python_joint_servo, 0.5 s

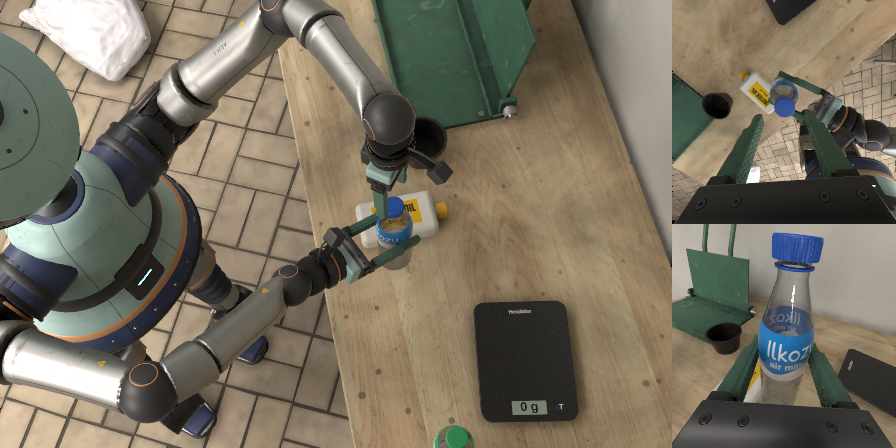R joints 97 -12 -113 75 -6 -16 -65, 463 317 1083, 36 90 -27, 93 -37 0, 56. L joints -38 138 54 79 125 -101 -145, 453 305 1228, 0 -1 -100, 12 -99 1, 56. Torso joints 391. Camera 766 -153 2407, -28 29 -92, 82 56 -7
right.servo_j([1.689, -0.216, -1.968, 1.310, -0.109, -0.273, -1.142])
right.gripper.move(0.056)
left.servo_j([-0.655, 2.401, 0.943, 1.374, 2.181, -1.757, -2.537])
left.gripper.move(0.056)
torso.move(0.391)

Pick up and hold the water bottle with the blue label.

right.servo_j([1.696, -0.251, -1.979, 1.272, -0.089, -0.271, -1.138])
right.gripper.move(0.050)
left.servo_j([-0.660, 2.394, 0.942, 1.389, 2.175, -1.743, -2.544])
